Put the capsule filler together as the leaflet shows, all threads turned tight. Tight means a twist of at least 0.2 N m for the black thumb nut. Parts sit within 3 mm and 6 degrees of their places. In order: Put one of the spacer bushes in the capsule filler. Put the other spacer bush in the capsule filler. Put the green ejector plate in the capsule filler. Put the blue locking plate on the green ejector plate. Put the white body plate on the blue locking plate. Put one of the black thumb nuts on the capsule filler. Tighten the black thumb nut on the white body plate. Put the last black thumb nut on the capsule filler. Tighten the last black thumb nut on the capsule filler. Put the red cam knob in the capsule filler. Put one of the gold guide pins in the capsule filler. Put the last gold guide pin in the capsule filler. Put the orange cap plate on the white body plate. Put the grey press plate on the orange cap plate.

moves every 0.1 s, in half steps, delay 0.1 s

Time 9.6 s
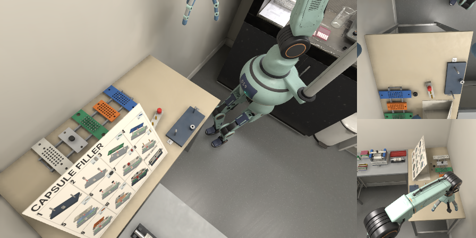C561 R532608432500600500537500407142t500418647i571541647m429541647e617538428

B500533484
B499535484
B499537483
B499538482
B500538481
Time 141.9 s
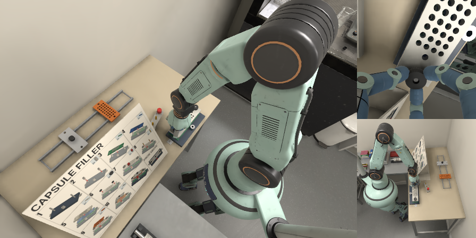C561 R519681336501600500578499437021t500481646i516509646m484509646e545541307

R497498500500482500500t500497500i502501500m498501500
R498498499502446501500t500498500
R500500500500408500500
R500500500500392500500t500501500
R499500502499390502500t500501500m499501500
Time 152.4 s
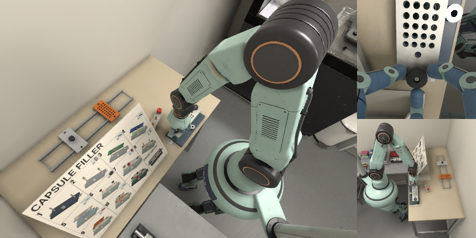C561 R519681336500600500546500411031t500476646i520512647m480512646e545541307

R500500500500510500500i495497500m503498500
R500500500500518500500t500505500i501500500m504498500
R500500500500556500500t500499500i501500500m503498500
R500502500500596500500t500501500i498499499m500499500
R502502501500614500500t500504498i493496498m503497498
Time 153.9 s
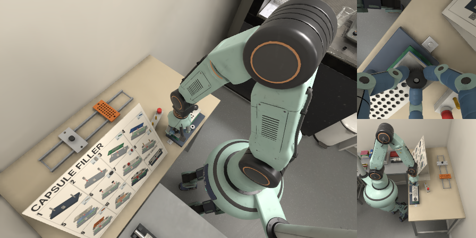C561 R519681336500600500413500549021t500481647i516509647m484508646e545541307

R498500499500620500500
R498500499500618500500
R498500499500618500500
R500500500500620500500t500509496i491492495m510496495
R497500500500618500500
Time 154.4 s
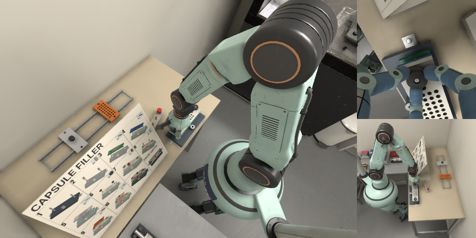C561 R519681336500600500506500600021t500482647i516510647m484509646e545541307

R497500500500618500500
R499500502500618500500
R499500502500618500500
R500500500500620500500
R500500500500618500500
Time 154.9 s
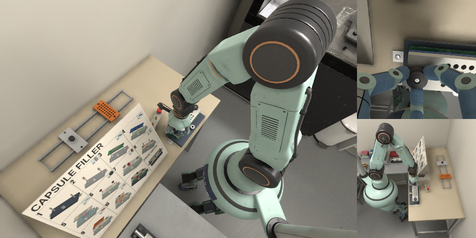C561 R519681336500600499592500539021t500482647i516509647m484509646e545541308

R500500500500618500500
R500500500501620498500
R500500500501612498500i489493494m508494496
R500500500500568500500
hold
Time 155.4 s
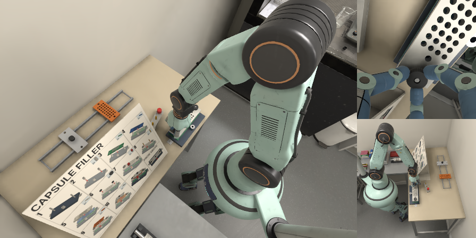C561 R519682336500600500580500440021t500482647i517509647m485509646e544541307

R500498500500504500500
hold
hold
R500500500500496500500t500507497i492494496m506496497
R500500500500492500500t500502499i497498499m502499499
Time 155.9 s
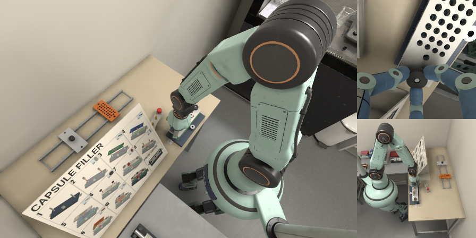C561 R519681336500600500577500437021t500482647i516509647m484509646e545541307

R500498500500490500500t500499500i501500500m499501500
R500498500500482500500t500497500i503501500m497502500
R500500500500448500500t500496500i503501500m497502500
R500500500500410500500
R500500500500394500500i502501500m499501500
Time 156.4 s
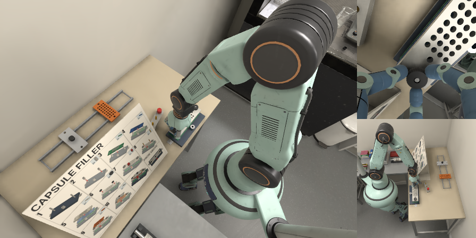C561 R519681336500600500593500464028t500478647i519511647m481510646e545541307

R500500500500392500500
R500500500500388500500
R500500500500390500500
R500500500500390500500m499501501
R500500500500388500500
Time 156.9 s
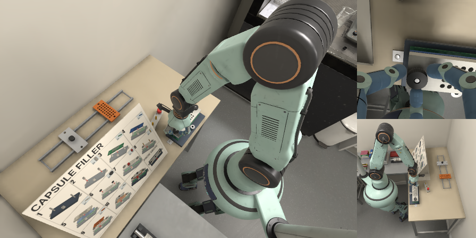C561 R519681336500600500579500561030t500477647i521511647m481511646e545541307

R500500500500388500500
R500500500500390500500
R500500500498390499500
R500500500498388499500
R500500500500390500500
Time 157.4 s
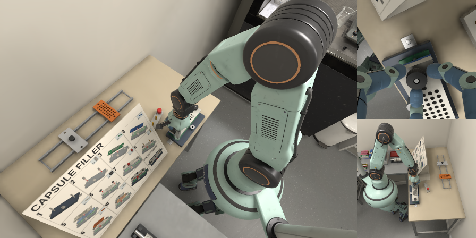C561 R519681336500600500487500599031t500477647i521512647m480512647e545541307

R500500500500390500500
R500500500500388500500
R500500500500390500500
R500500500500390500500
R500500500500392500500
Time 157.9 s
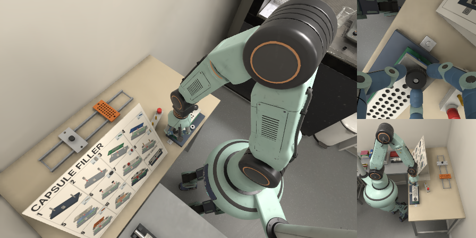C561 R519681336500600500408500539031t500477647i521512647m480512647e545541307

R500500500500392500500
R500500500500390500500
R500500500500390500500
R500500500500388500500
R500500500500388500500
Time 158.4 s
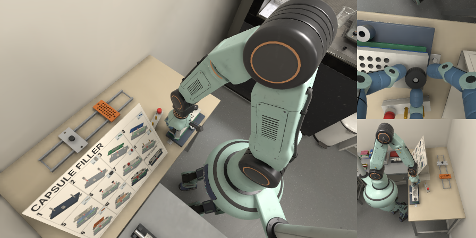C561 R519681336500600500419500441031t500477647i521512647m480512647e545541307

R500500500500388500500
R500500500500390500500
R500500500500390500500
R500500500500390500500
R500500500500396500500
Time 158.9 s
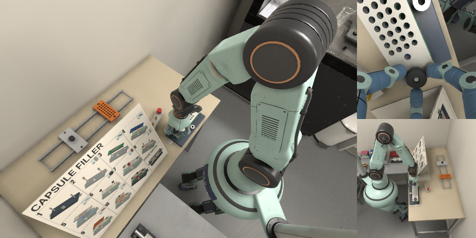C561 R519681336500600499510499400031t500477647i521512647m480512647e545541307

R500500500502436501500
R500500500502478501500
R500500500500496500500
hold
hold
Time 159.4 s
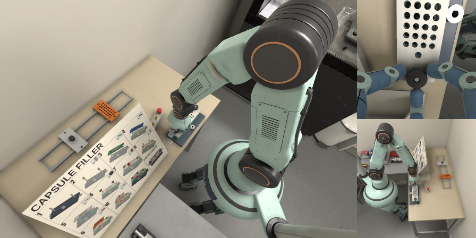C561 R519681336500600500547500412031t500477647i521512647m480512647e545541307

R500500500500504500500t500506500i495497500m505497500
R500500500500508500500
R500500500500512500500t500506500i495497500m505497500
R500500500500520500500t500501499i499500499m505497499
R500502500500556500500t500504498i495497497m504497497
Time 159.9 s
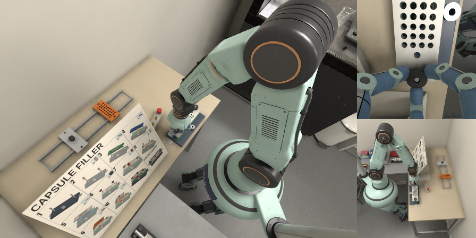C561 R519681336500600500541500409023t500481647i518510648m483510648e545541307

R500502500500596500500t500507496i490495495m508495495
R502500501500614500500t500509496i488494494m510493494
R502500501500618500500t500510496i487494494m511493494
R501500498500618500500
R501500498500618500500
